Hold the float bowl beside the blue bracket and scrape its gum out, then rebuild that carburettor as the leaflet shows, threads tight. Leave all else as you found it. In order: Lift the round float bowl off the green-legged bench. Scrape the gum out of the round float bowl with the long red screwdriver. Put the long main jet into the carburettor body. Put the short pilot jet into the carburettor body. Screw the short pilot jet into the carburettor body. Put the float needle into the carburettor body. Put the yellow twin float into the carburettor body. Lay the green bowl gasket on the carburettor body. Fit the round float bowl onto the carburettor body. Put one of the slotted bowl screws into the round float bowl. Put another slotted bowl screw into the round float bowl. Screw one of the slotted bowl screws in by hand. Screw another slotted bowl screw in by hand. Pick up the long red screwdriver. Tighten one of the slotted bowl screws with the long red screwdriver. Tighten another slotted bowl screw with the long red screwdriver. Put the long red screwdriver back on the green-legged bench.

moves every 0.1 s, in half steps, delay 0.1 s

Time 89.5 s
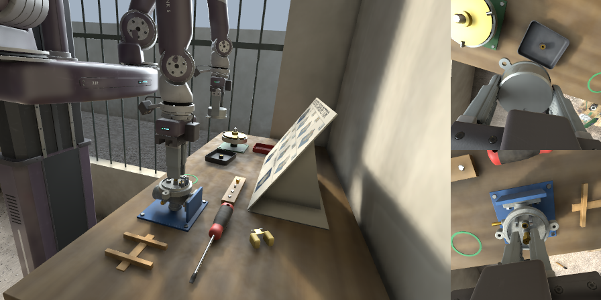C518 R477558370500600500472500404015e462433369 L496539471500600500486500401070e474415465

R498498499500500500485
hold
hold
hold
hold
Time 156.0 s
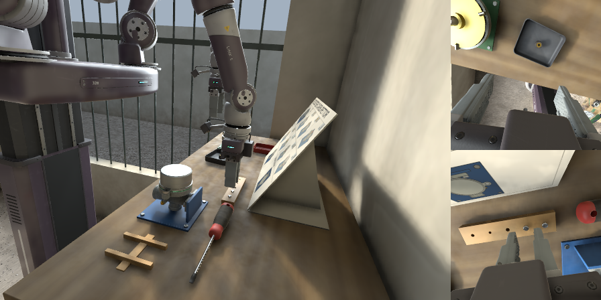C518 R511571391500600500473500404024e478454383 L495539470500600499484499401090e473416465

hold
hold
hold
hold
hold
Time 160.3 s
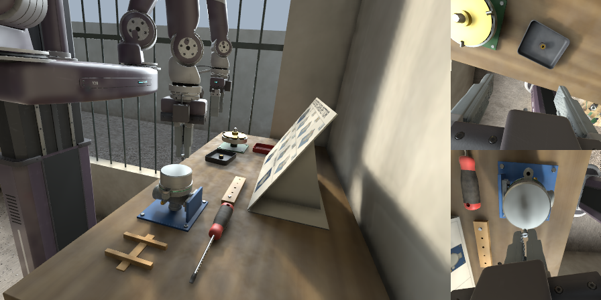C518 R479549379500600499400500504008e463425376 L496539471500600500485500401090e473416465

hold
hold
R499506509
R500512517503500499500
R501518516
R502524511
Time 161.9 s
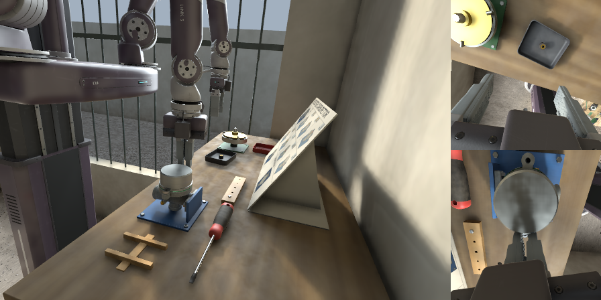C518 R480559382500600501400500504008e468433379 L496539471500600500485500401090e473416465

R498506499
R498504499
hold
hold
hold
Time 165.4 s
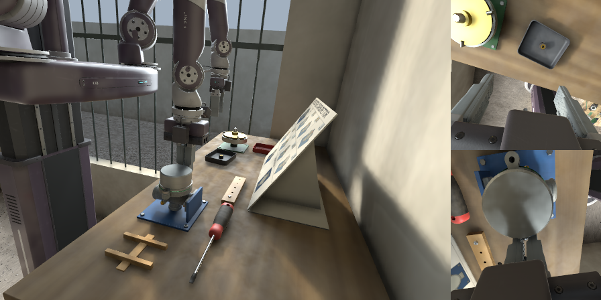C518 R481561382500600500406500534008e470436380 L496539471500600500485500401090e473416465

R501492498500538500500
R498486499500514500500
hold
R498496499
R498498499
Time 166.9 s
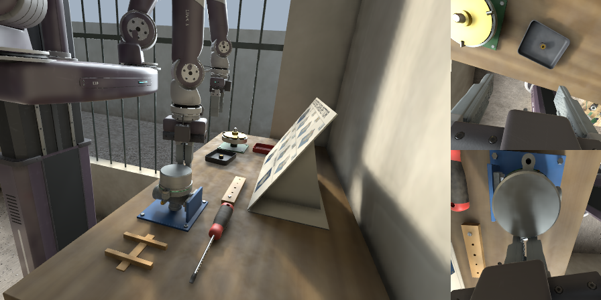C518 R480561382500600500400500504008e470435380 L496539471500600500485500401090e473416465

hold
R498504496501504498500
R499504497501528498500
R502504497500552500500
R502504497502562501500
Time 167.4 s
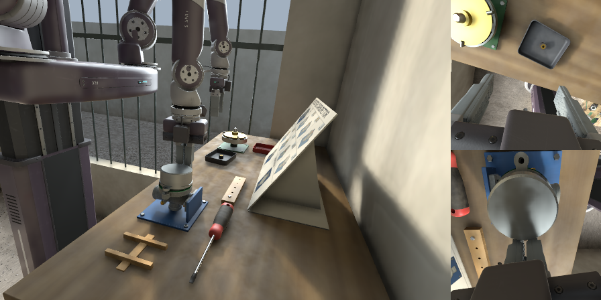C518 R480561382500600500403500523008e471435380 L496539471500600500485500401090e473416465

R502502497500560500500
R499494497500538500500
R498488499
R498490499
hold
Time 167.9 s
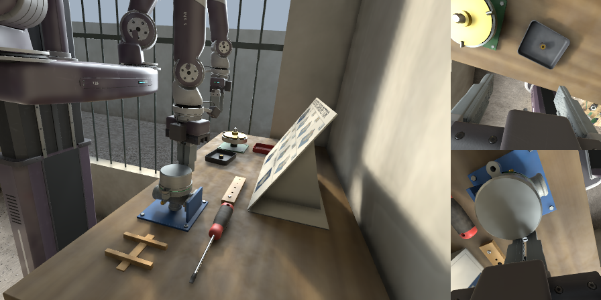C518 R481560382500600500413499550008e470434379 L496539471500600500485500401090e473416465

hold
R494498501500474500500
R492498504500446500500
R491498503501438498500
R493498500501440498500
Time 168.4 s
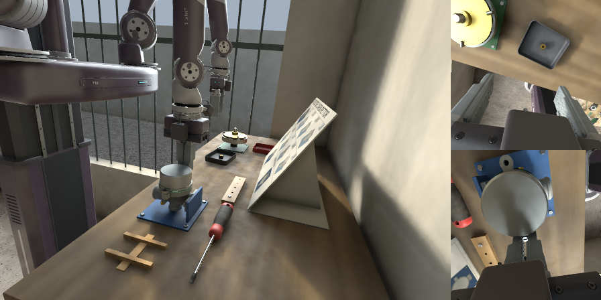C518 R480560382500600500402500520008e470434380 L496539471500600500485500401090e473416465

R494502498500464500500
R497506498500488500500
R498508499
R498506499
R498504499
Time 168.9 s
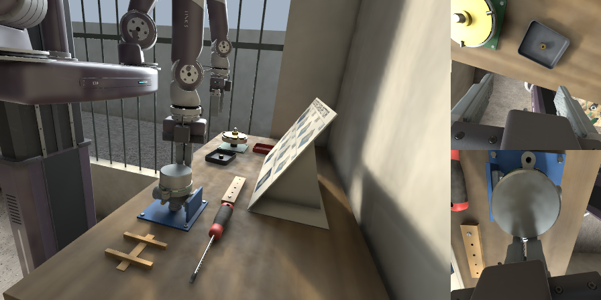C518 R480561382500600500400500504008e470435380 L496539471500600500485500401090e473416465

R498502499500504500500
R499500497500528500500
R502500497500552500500
R502500497500562500500
R502500497501560498500
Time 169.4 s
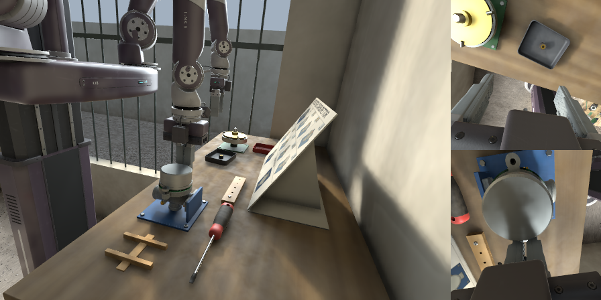C518 R480561382500600500406500535008e471436380 L496539471500600500485500401090e473416465

R501494498501538498500
R498486499500514500500
hold
hold
hold
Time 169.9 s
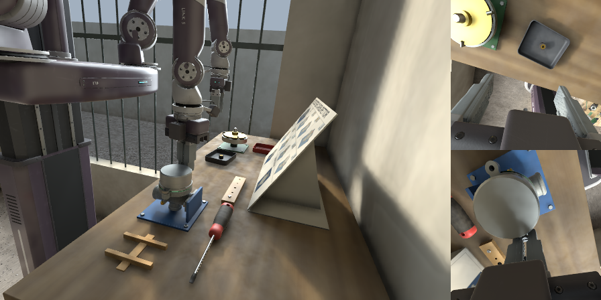C518 R481560382500600501413500550008e470434379 L496539471500600500485500401090e473416465

R498498499
hold
hold
R497498501500474500500
R497498501500446500500
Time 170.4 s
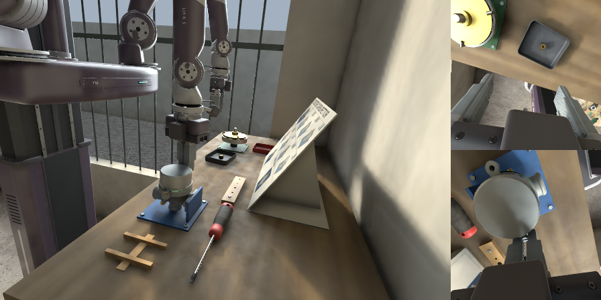C518 R481560382500600500410500543008e470434380 L496539471500600500485500401090e473416465

R496498499500436500500
R494500498500440500500
R496502499500464500500
R498504499
R497506498
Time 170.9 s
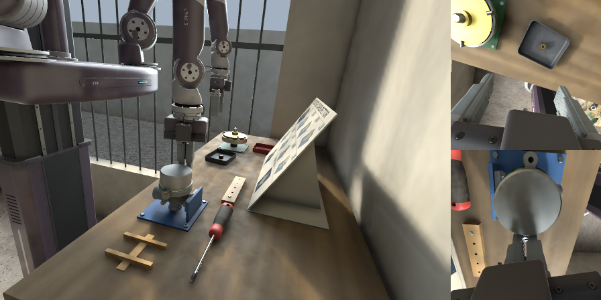C518 R480560382499600500400499504008e470435380 L496539471500600500485500401090e473416465

R497508498501500498500
hold
R498500499500504500500
R501500498500528500500
R501500498500552500500
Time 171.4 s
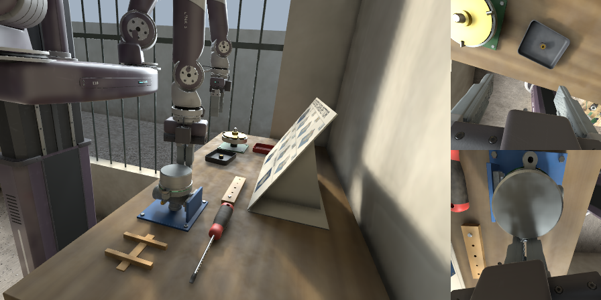C518 R480561382500600500400500508008e470436380 L496539471500600500485500401090e473416465

R502500497501562498500
R502498497500560500500
R501492498500538500500
R498486499
hold
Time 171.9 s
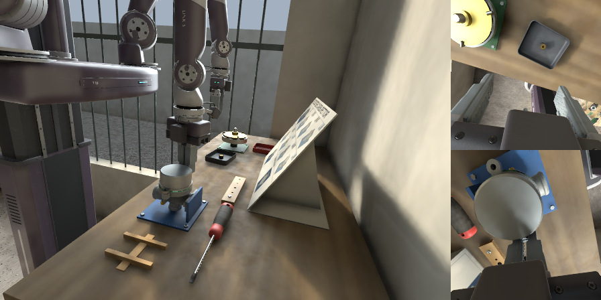C518 R481560382500600501414500550008e470434379 L496539471500600500485500401090e473416465

hold
hold
R498498499
hold
hold
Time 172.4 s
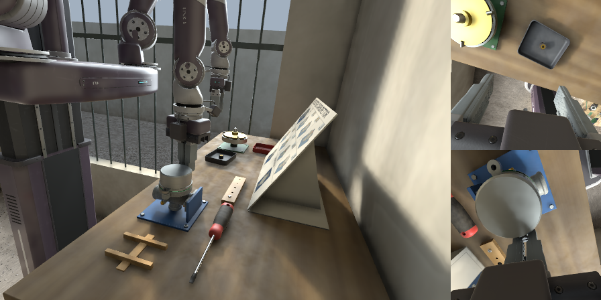C518 R481560382500600501413500550008e470434379 L496539471500600500485500401090e473416465

R493498503500472500500
R491498506498446499500
R492500504500438500500
R493500500500440500500
R496502499500462500500
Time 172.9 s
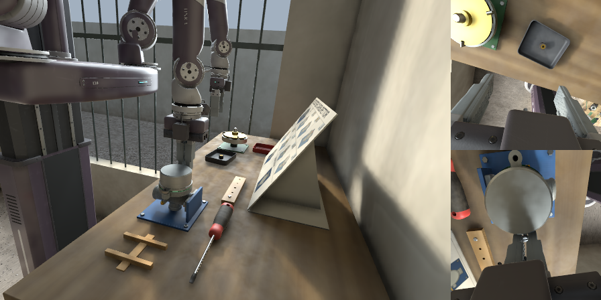C518 R480560383500600500400500509008e470434380 L496539471500600500485500401090e473416465

R496504499
R497506498
R498508499
hold
R498500499500504500500
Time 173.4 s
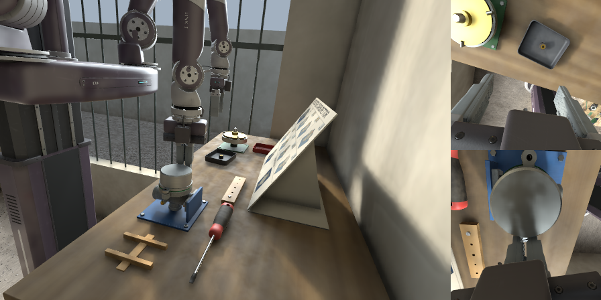C518 R480561383500600500400500504008e470436381 L496539471500600500485500401090e473416465

R501500498501528498500
R502500497501552498500
R502500497500562500500
R501498498500560500500
R501492498500538500500
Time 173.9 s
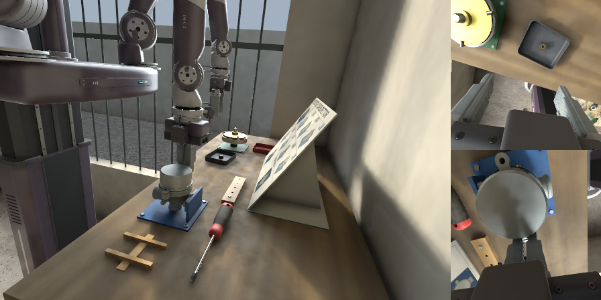C518 R481561383500600500411500545008e471436380 L496539471500600500485500401090e473416465

R501486498
hold
R496496499
hold
hold
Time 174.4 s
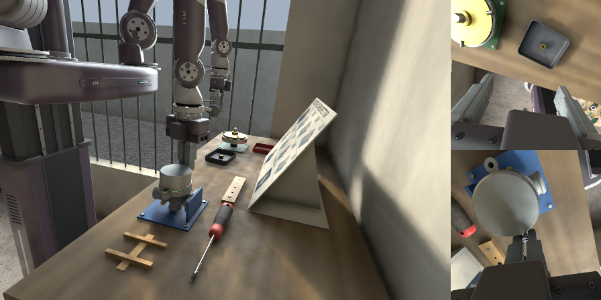C518 R481560383500600501413500550008e470434380 L496539471500600500485500401090e473416465

R498498499500474500500
R496498499500446500500
R494498501500436500500
R493500500500440500500
R494502498500464500500
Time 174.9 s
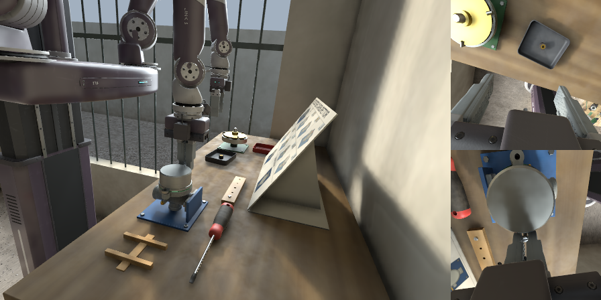C518 R480560383500600500400500509008e470434380 L496539471500600500485500401090e473416465

R497504498
R498508499500498500500
R498508499
R498504499
R498500499501506498500
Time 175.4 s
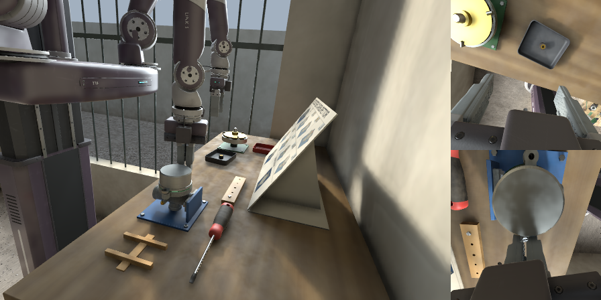C518 R480561383499600500400499503008e471436381 L496539471500600500485500401090e473416465

R501500498501528498500
R501500498500552500500
R504500498500562500500
R504498498500560500500
R503492499500540500500
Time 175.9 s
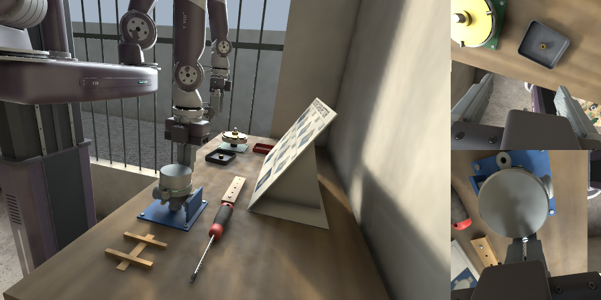C518 R481561383500600501410499544008e471436380 L496539471500600500485500401090e473416465

R498486499
hold
R497496498
R498498499
hold
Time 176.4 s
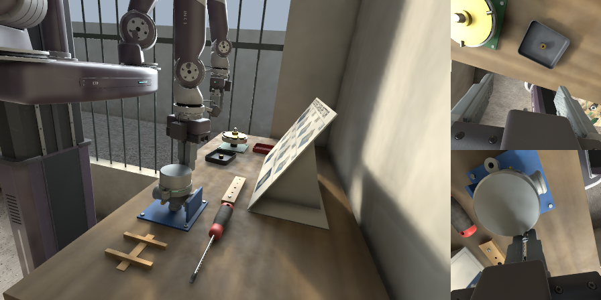C518 R481560383500600501413499550008e470434380 L496539471500600500485500401090e473416465

hold
R493498495498474499500
R490498493498446499500
R491498496500436500500
R492500497500440500500
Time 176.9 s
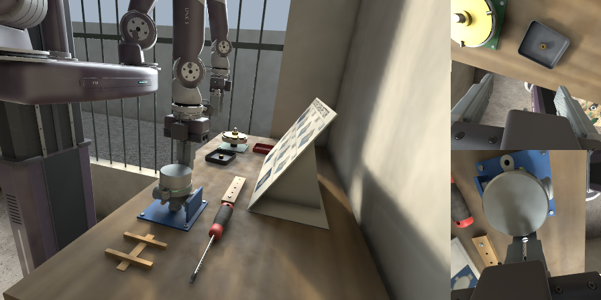C518 R480560382500600500402500520008e470434380 L496539471500600500485500401090e473416465

R494502498500462500500
R497506498
R498508499
R498508499
hold
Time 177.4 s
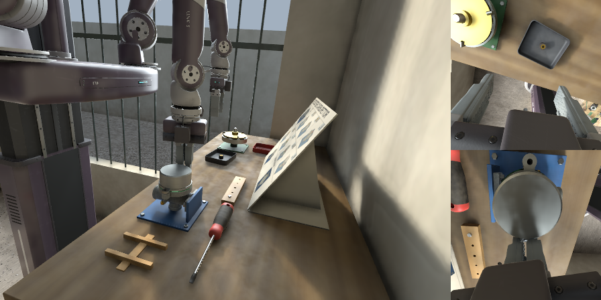C518 R480561382500600500400500504008e471436380 L496539471500600500485500401090e473416465

R497500498500504500500
R499500497500528500500
R501500498501552498500
R501500498501562498500
R502498497500560500500
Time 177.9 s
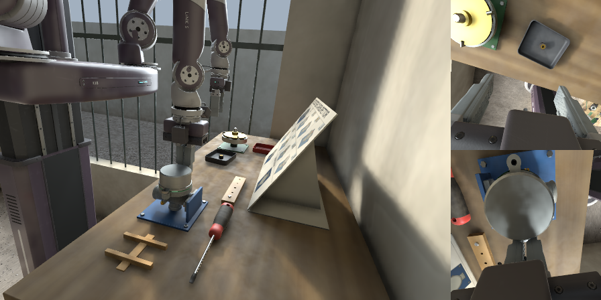C518 R480561382500600500404500529008e471436380 L496539471500600500485500401090e473416465

R501492498500538500500
R500486500
hold
R496496499500500500500
R497498498
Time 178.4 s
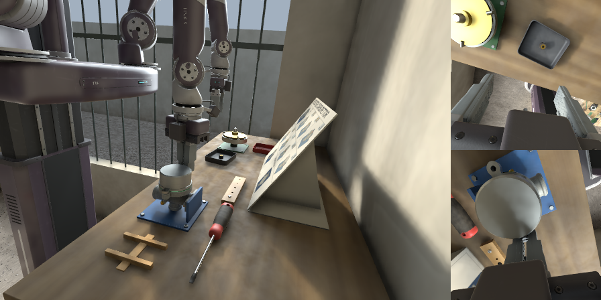C518 R481560382500600500413500550008e470434379 L496539471500600500485500401090e473416465

R498498499
hold
L498498496500502500500
R498496499 L498500482501510491500
R498492499 L498504464503518485500
R497492498500496500500e498496499 L496504461504522483500e482502473
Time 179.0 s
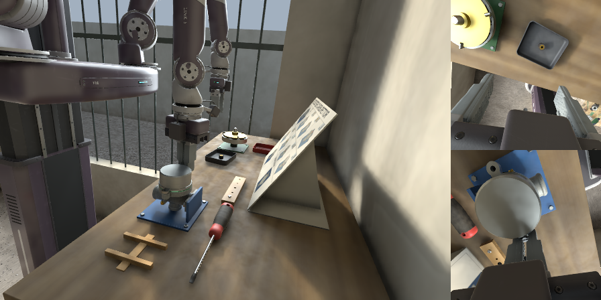C518 R481559382500600500413500550008e470434379 L496539468504600500480501402090e473416462

R497494498500492500500e500500500 L498502464503520482500e465508473
R497494498500490500500e500502500 L498502467501520484500e449514475
R497494501500490500500e499498497 L498502464501520484500e438518474
R497494501500490500500e498498499 L498500464501518484500e433520478
R498494499500490500500e498496499 L498500467503518485500e445518481
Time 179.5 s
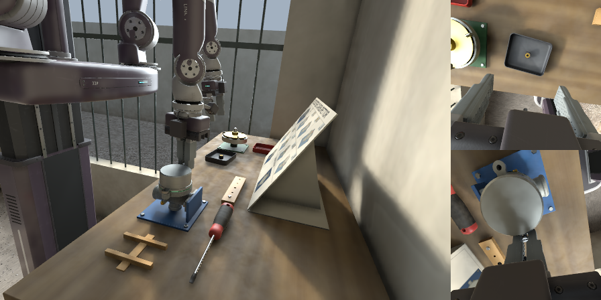C518 R481558382500600500410500543008e469432379 L496541459520598502463509408090e460420455

R498490499500480500500e498498499 L501504457501526481500e489508485
R498482499500458500500e491486499 L500508422491546474500e534502482
R497476501500440500500e490488498 L497510388481564467500e554512479
R494468501500426500500e478472497 L489512368468580473500e567530488
R493456503501416498500 L482514358457590485500
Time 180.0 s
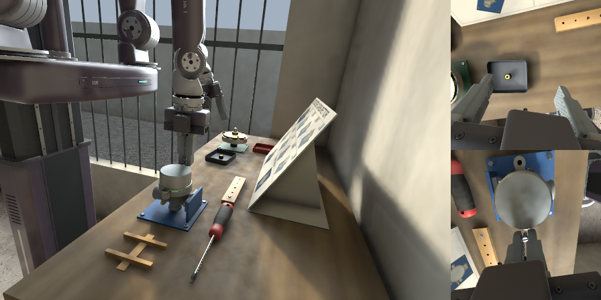C518 R481554382500600500400500507008e466428379 L496543439539591482431515429090e467424450

R492454504500410500500 L473514352450596495500
R491456503499410502500 L468510356448594501500
R492460504500410500500 L465510364451590505500
R492464504500414500500 L467510380455582508500
R492472502500432500500 L472506410465562508500
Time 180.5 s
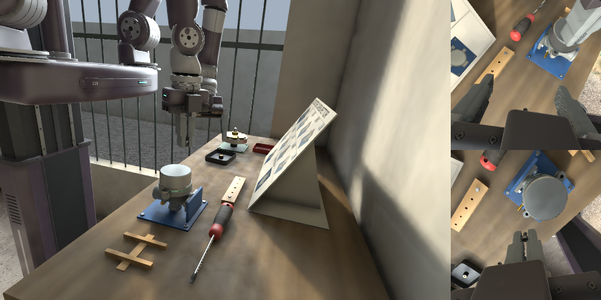C518 R479542383500600501428501430008e457418377 L490547402499569427400501502090e488441443

R493480500500452500500 L479504442477540506500
R494490501500474500500 L487500469486520503500
L494500491
R497498501
R498498499500500500500
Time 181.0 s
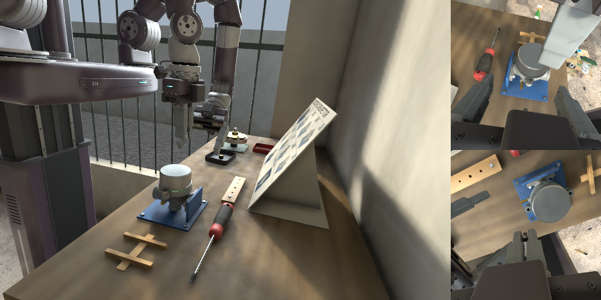C518 R478539383500600501453501412008e455416377 L486548390477557421404500528090e492447438

hold
R498500499 L500500500
R497510501500514500500 L503520517
R498522499500532500500 L508548535
R500538500500554500500 L511562547
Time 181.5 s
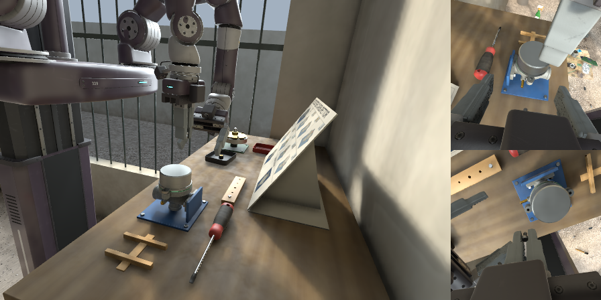C518 R478540383500600501446500416008e457418378 L487552393477557421404500528090e495452442

R503550499500576500500 L511562547497500501500
R501552498500586500500 L507542532
R501548498498586499500 L502516511
R501540498499586497500
R501534498501586498500
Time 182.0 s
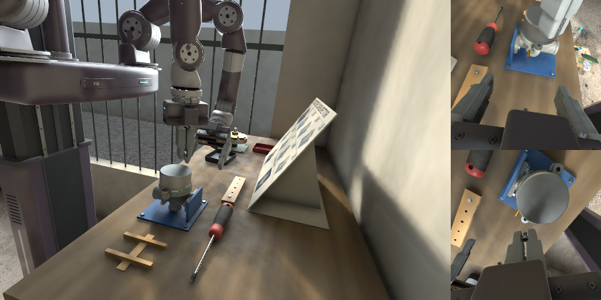C518 R479554383499600500404499473008e466429380 L490563401477555420404500528090e499462448

R504528498501570498500
R503524499500550500500
R502518501500528500500
R498510499
R497504498 L496498499
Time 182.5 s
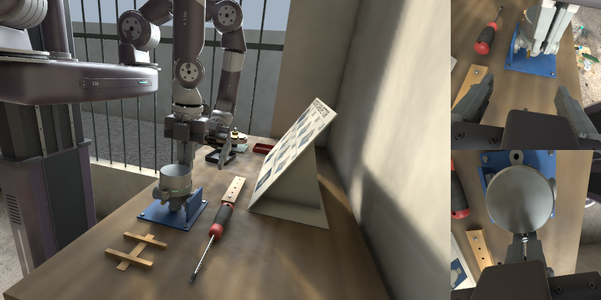C518 R481561383500600500402500521008e470435381 L490563401477556420404500528090e499462448

hold
hold
hold
R500498500
R501498498
hold
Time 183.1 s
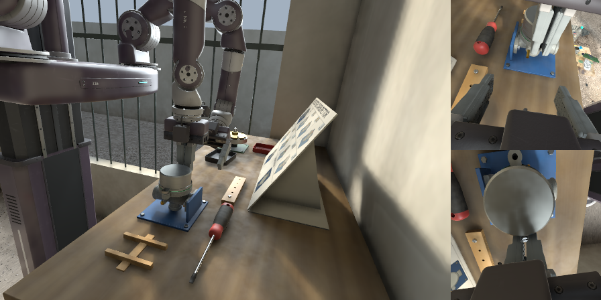C518 R481561383500600500402500521008e470435380 L489563401477556420404500528090e499462448

hold
hold
R497500501
R498502499
hold
hold
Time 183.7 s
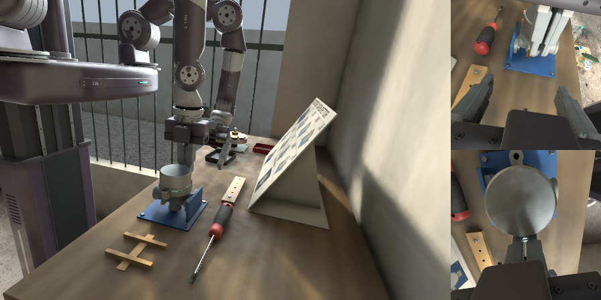C518 R481561383500600500402500521008e471436380 L489563401477556420404500528090e499462448

hold
hold
hold
hold
hold
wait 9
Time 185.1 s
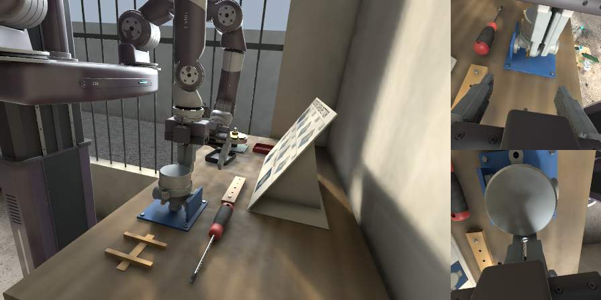C518 R481561383500600500402500521008e470436380 L489563401477556420404500528090e499462448

R496500499
hold
hold
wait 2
R497498498 L498498499
hold
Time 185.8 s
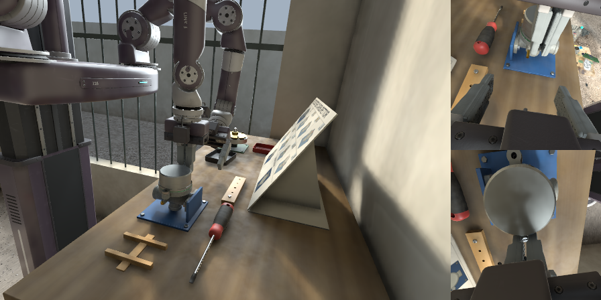C518 R480561383500600500402500521008e470436380 L489563401477556420404500528090e499462448

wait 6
R498498499
R501498498
hold
hold
hold
R496498499
R493498500
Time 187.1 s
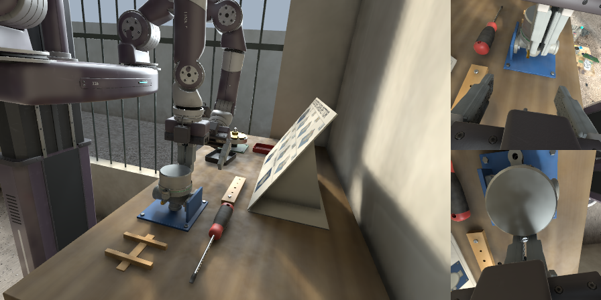C518 R481561383500600500402500521008e470436380 L490562401477556420404500528090e499462448

hold
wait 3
R497500501
hold
hold
hold
